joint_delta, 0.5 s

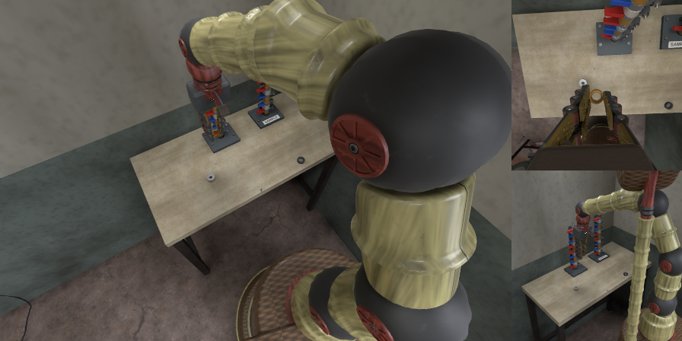R joints -19 -3 25 94 0 59 2, 532 171 950, 9 4 -100, 29 -96 -1, 23. Torso joints 22. Base. Camera 41 176 1498, 51 -13 -85, -25 -97 0

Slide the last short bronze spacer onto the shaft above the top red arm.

R540629406301501664461491 B500500500
